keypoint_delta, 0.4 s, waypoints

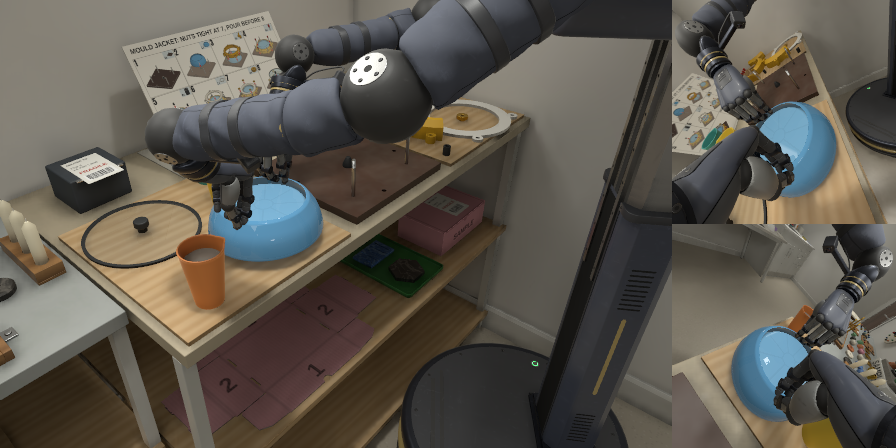R -103 499 899, 0 100 0, -37 0 -93, 0, tips 15 40 123, 21 52 126, 3 53 125, -12 55 121, -28 49 109. L -164 499 747, 0 100 0, -37 0 -93, 0, tips 15 -40 124, 21 -52 126, 5 -54 125, -12 -54 121, -27 -50 109. Base. Camera 1396, 0 56 83, 100 1 0

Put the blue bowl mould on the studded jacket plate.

R507421510501501503497501495t504530484i498478489m502490495r501497499l500500500 L506421510499499495502499504t504469484i498520490m499508496r500504499l500500500 B500500500
